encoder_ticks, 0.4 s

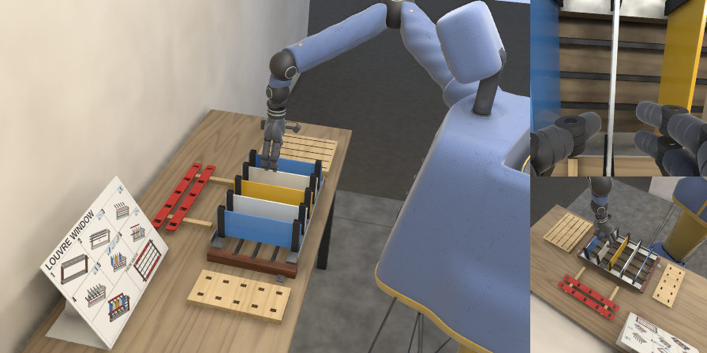R joints 110 35 -117 109 -67 12 49, 731 -159 185, -2 6 -100, -39 92 6, 32, tips 0 -28 176, 15 26 178, -15 26 178. Torso joints 728. Base. Camera -242 1155 1213, 51 -66 -55, -78 -62 3
3298,2445,712,3284,1286,2186,2606,32,0,-28,176,15,26,178,-15,26,178,728,0,0,2048

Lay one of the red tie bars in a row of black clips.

3293,2396,730,3214,1270,2206,2732,44,0,-34,176,15,33,177,-15,33,178,728,0,0,2048
